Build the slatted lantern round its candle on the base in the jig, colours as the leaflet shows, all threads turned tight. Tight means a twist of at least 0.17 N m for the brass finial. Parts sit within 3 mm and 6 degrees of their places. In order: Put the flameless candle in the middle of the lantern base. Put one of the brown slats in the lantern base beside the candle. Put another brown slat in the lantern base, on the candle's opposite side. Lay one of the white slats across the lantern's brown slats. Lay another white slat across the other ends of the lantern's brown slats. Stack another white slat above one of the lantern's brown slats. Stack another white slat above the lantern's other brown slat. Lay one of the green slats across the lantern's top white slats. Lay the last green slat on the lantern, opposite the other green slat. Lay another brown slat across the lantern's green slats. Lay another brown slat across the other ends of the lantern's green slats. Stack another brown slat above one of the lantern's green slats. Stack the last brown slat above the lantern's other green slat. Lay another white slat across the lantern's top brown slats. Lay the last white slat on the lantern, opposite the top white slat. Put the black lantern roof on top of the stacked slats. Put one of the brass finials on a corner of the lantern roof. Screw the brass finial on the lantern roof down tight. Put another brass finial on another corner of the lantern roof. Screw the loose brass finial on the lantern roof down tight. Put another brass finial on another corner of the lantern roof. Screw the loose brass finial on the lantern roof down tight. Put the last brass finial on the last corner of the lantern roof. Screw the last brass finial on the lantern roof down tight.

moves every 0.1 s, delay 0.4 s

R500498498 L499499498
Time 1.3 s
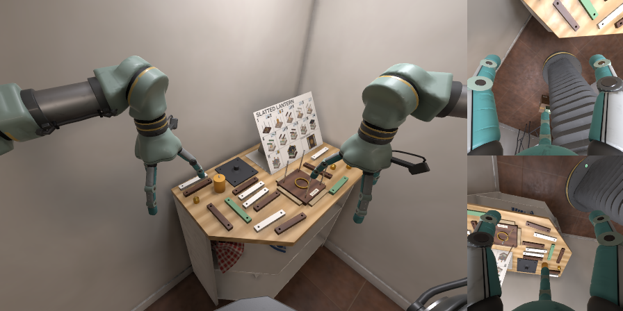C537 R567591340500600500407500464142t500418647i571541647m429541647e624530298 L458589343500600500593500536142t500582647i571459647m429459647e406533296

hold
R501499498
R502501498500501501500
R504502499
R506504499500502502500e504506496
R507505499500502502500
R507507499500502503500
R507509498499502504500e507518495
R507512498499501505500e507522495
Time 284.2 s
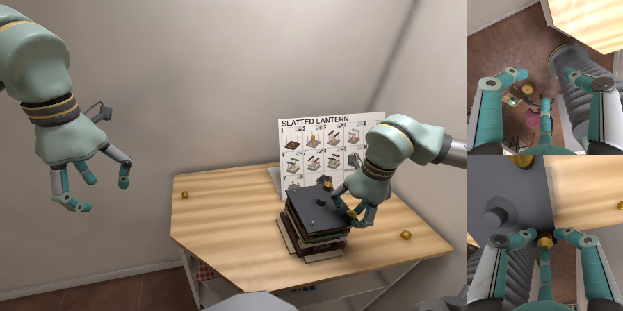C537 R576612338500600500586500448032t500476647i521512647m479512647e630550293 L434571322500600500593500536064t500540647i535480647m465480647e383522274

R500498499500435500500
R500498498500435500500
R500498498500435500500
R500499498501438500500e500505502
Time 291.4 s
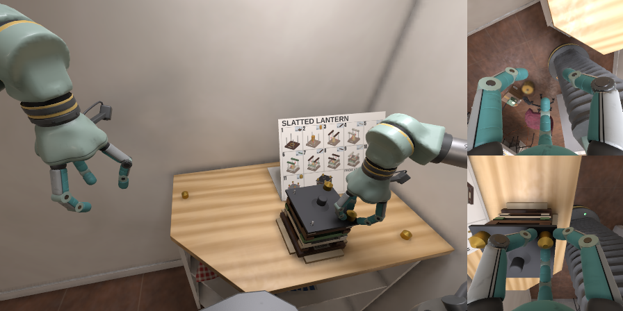C537 R576612338500600500478500403031t500476646i520512647m480512646e630550293 L434571322500600500593500536064t500540647i535480647m465480647e383522274

R499498499500435500500
R500499498500435500500
R500499498500435500500
R500498498501435500500
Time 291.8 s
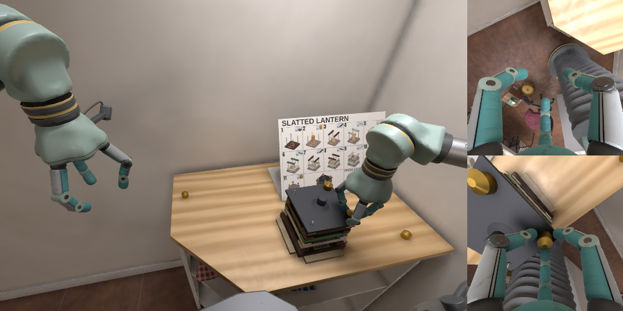C537 R576612338500600500558500418031t500476646i520512647m480512646e630550293 L434571322500600500593500536064t500540647i535480647m465480647e383522274

R499498498501435500500
R500498498500434500500
R500499498500434500500
R500499499500435500500
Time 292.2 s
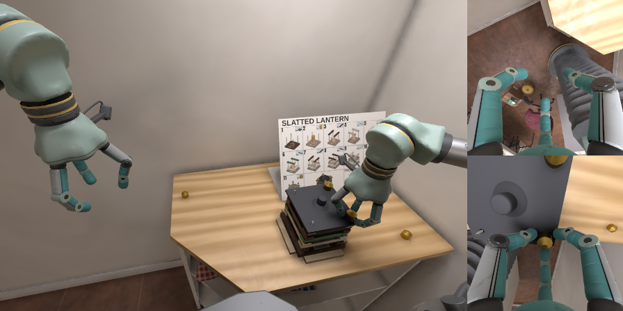C537 R576612338500600500599500488031t500476646i520512647m480512646e630550293 L434571322500600500593500536064t500540647i535480647m465480647e383522274

R500498499500435500500
R500498498500435500500e499507503 Le500501501
R500498498500439500500
R499498499501458500500
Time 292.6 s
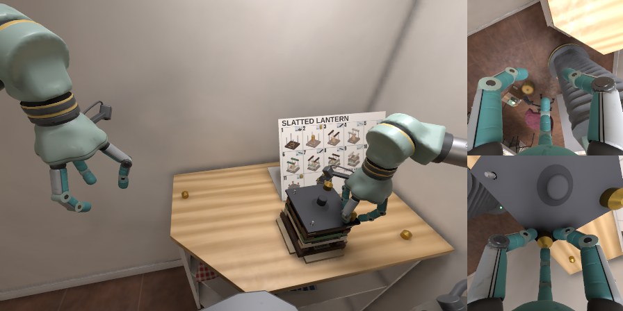C537 R576612338500600500575500566031t500476646i520512647m480512646e630549293 L434571322500600500593500536064t500540647i535480647m465480647e383522274

R499499498500480499500
hold
R500499498500499500500
hold
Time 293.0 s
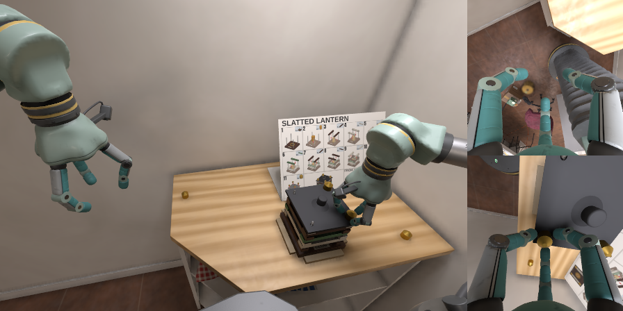C537 R576612338500600500505500600031t500476646i520512647m480512646e630550293 L434571322500600500593500536064t500540647i535480647m465480647e383522274

hold
hold
Rt500504500i496498500m503498500
Rm504497500
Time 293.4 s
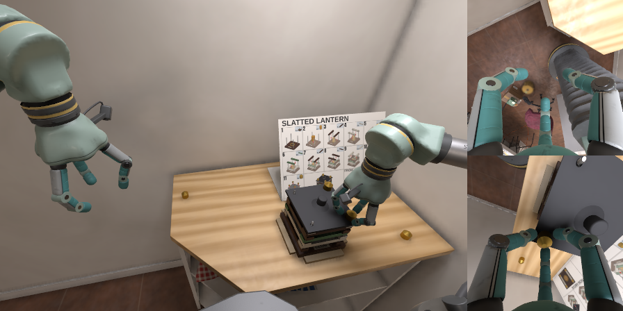C537 R576612338500600500495500600031t500476646i520512647m480512646e630550293 L434571322500600500593500536064t500540647i535480647m465480647e383522274

Rt500504500i496498500
Rt500504500i495497500m504497500
Rt500505500m504498500
Rt500501500i499499500m501500500
Rt500505497i492495495m508496496
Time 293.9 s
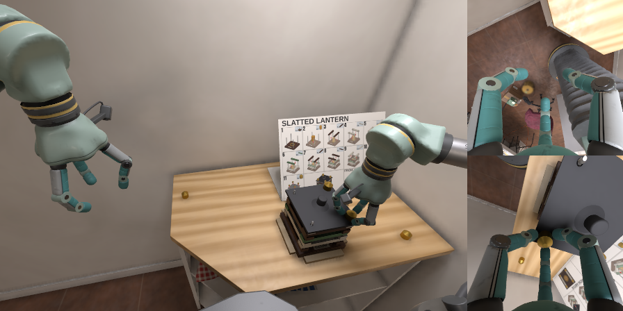C537 R576612338500600500495500600026t500479646i518510647m481511647e630550293 L434571322500600500593500536064t500540647i535480647m465480647e383522274

Rt500511494i485491491m515491491
R499499499500504500500t500515492i481489488m519489488
R499498499500522500500
R499498498500543500500m517490490
R499498498501557500500
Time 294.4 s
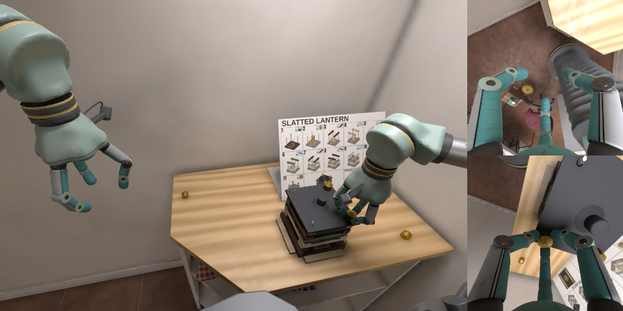C537 R576612338500600500495500600020t500482646i515509647m484509647e630550293 L434571322500600500593500536064t500540647i535480647m465480647e383522274

R499498498501561500500
R499497499500561500500
R499498499500561500500
R499498499500562500500
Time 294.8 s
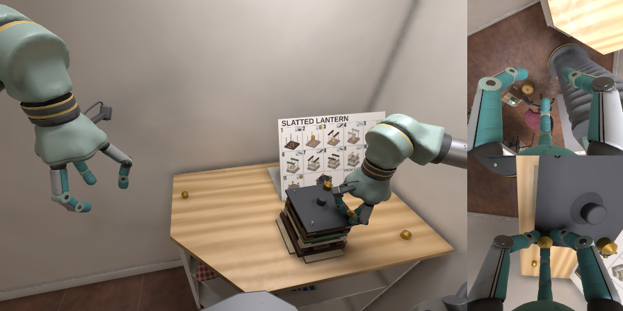C537 R576612338500600500530500596018t500483646i515508646m485509646e630550293 L434571322500600500593500536064t500540647i535480647m465480647e383522274

R500498499501562500500
R500498499501562500500
R500498499501562500500
R499498499500562500500
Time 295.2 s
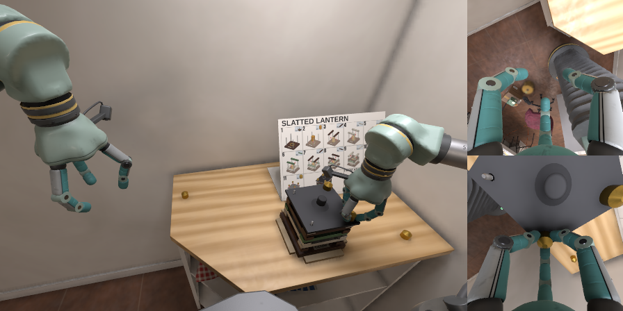C537 R576612338500600500583500555018t500483646i515508646m485509646e630551293 L434571322500600500593500536064t500540647i535480647m465480647e383522274

R500498499500562500500
R500498499501562500500
R500498499501562500500
R500498499501562500500
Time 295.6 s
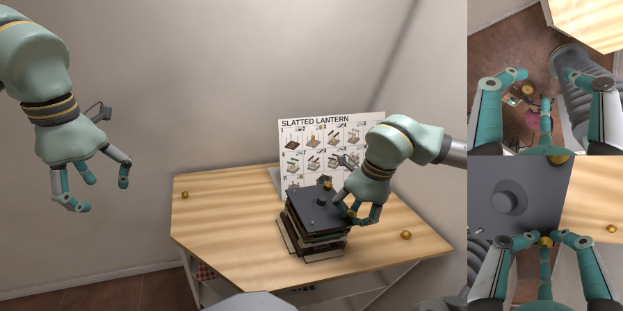C537 R576612338500600500595500469018t500483646i515508646m485509646e630551293 L434571322500600500593500536064t500540647i535480647m465480647e383522274

R500498499500562500500
R500498499500562500500
R500498499500561500500
R500498499500561500500
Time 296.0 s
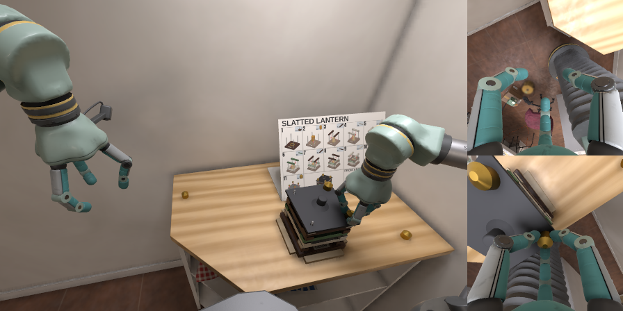C537 R576612338500600500545500411018t500483646i515508646m485509646e630551293 L434571322500600500593500536064t500540647i535480647m465480647e383522274

R500498499500562500500
R500498499500562500500
R500498499500562499500
R500498499500562499500
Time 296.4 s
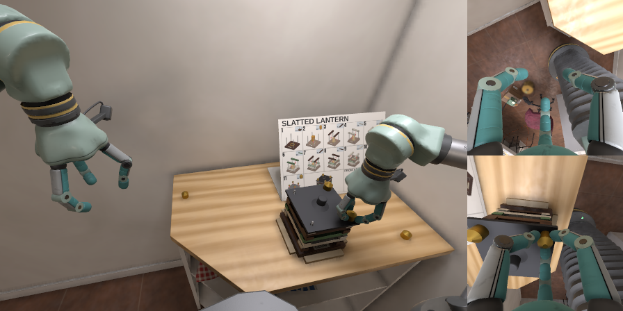C537 R576613338500600500468500405018t500483646i515508646m485509646e630551293 L434571322500600500593500536064t500540647i535480647m465480647e383522274

R500498499500562500500
R500498499501562500500
R500498498500562500500
R500498498500562500500
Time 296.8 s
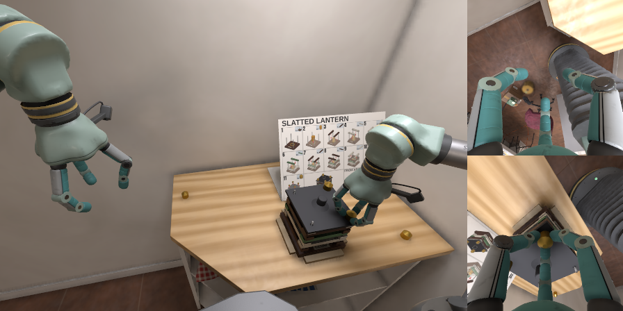C537 R576613338500600500410500456018t500483645i515508646m485509646e630551293 L434571322500600500593500536064t500540647i535480647m465480647e383522274

R500498498500558500500
R500498498500540500500t500513494i481491489m516489490
hold
hold
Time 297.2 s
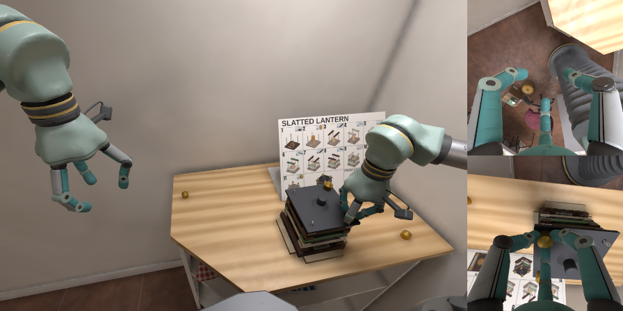C537 R576613338500600500406500533018t500483646i515508646m486509646e630551293 L434571322500600500593500536064t500540647i535480647m465480647e383522274

hold
R500498498500494500500t500510495i485493492m512492493
R499498498500486500500t500503499i495498498m504497498
R499498499500467500500t500499500i501500500m499500500
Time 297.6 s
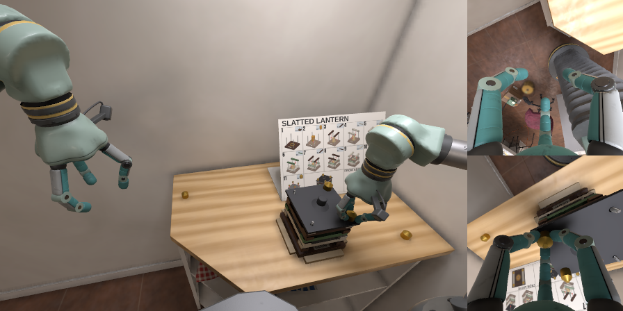C537 R576613338500600500430500571018t500483646i515508646m485508646e631551293 L434571322500600500593500536064t500540647i535480647m465480647e383522274

R500498499500450500500t500498500i502500500m499501500
R500498499500439500500t500497500i503501500m498502500
R500498498500435500500i503501500m498502500
R500498498501435500500t500498500
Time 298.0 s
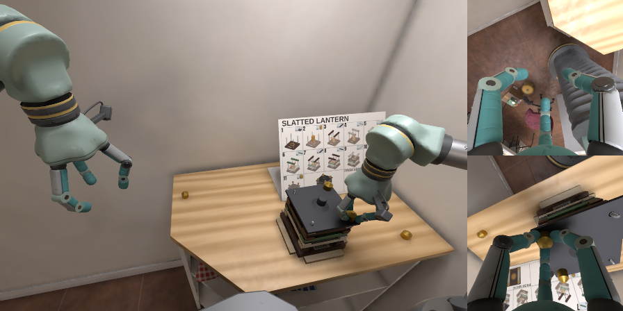C537 R576613338500600500425500566019t500482646i515509646m484508646e631551293 L434571322500600500593500536064t500540647i535480647m465480647e383522274

R500499498501435500500i502501500m499501500
R500499498500435499500t500499500i502501500m498501500
R499498499500434499500t500499500m498501500
R499498499500434500500t500498500
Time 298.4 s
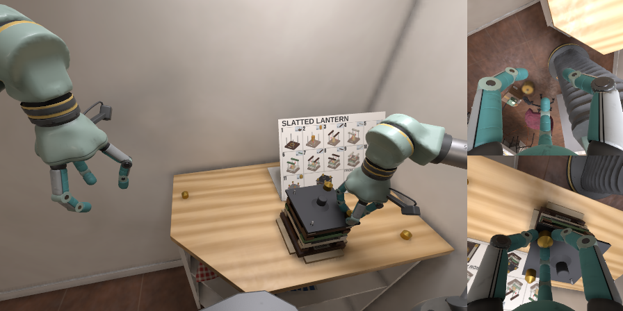C537 R576612338500600500400500502025t500479646i518510646m482510646e630551293 L434571322500600500593500536064t500540647i535480647m465480647e383522274

R500499498500435500500
R500499498500435500500
R500499498500435500500m500501500
R500498498500435500500
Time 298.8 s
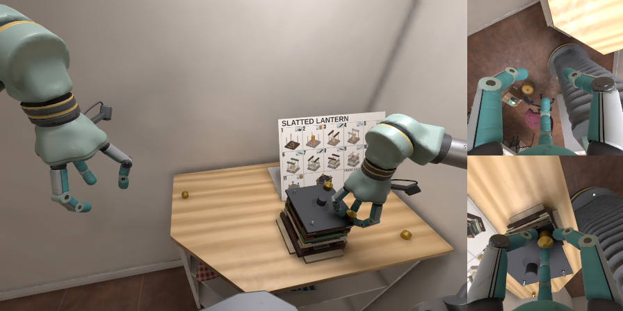C537 R576612338500600500440500420030t500477646i520512647m480511646e630551293 L434571322500600500593500536064t500540647i535480647m465480647e383522274

R500498498501435500500e500504502
R500498498501434500500
R499498499500434500500
R500498498500435500500
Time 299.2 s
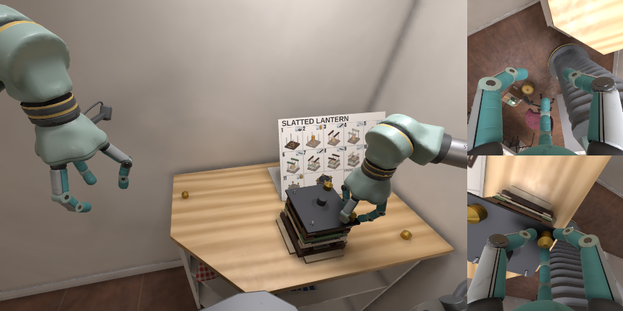C537 R576612338500600500519500402031t500476646i520512647m480512646e630550293 L434571322500600500593500536064t500540647i535480647m465480647e383522274

R499499499500435500500
R500499499500435500500
R500499499500435500500
R500498498500435500500
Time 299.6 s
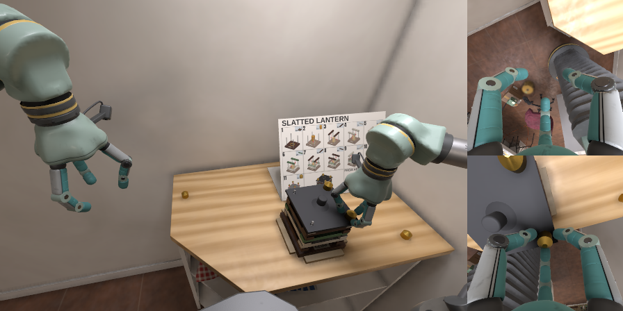C537 R576612338500600500586500449031t500476646i520512647m480512646e630550293 L434571322500600500593500536064t500540647i535480647m465480647e383522274

R500498498500435500500
R500498498500434500500
R500499498500434500500
R500498499501435500500
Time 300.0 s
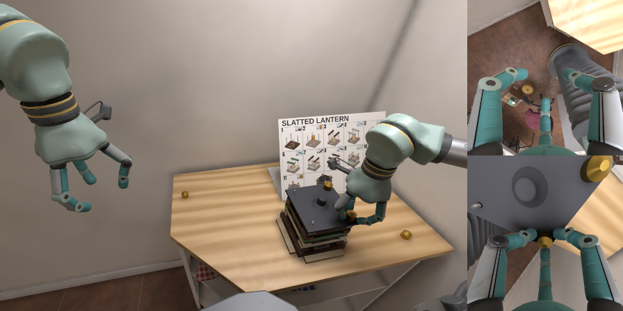C537 R576612338500600500596500529031t500476646i520512647m480512646e630550293 L434571322500600500593500536064t500540647i535480647m465480647e383522274

R500499498501439500500
R500498498500458500500e500506503
hold
R499498499500495500500
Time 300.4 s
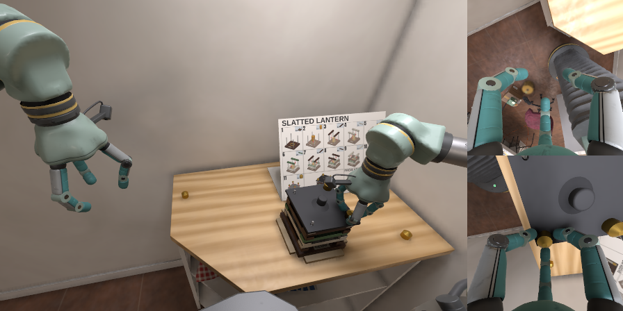C537 R576612338500600500542500591031t500476646i520512647m480512646e630549293 L434571322500600500593500536064t500540647i535480647m465480647e383522274

hold
hold
hold
hold
